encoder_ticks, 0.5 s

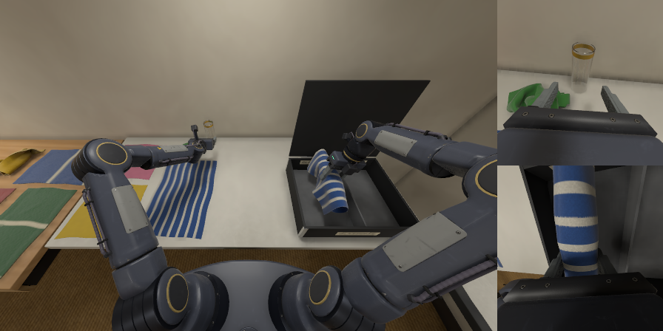R joints 28 20 16 93 -14 66 -7, 447 -324 160, 0 21 -98, 0 -98 -21, 56. L joints 18 53 21 85 -155 27 122, 741 228 113, 91 0 -42, 0 -100 0, 84. Torso joints 496. Base. Head 0 49. Camera 52 0 688, 66 0 -75, 0 -100 0
2367,2272,2233,3110,1883,2804,1967,56,2248,2645,2292,3020,281,2355,3439,84,496,0,0,2048,2049,2603

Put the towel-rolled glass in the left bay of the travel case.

2380,2285,2227,3113,1881,2786,1951,52,2248,2645,2292,3020,281,2355,3439,84,496,0,0,2048,2047,2602
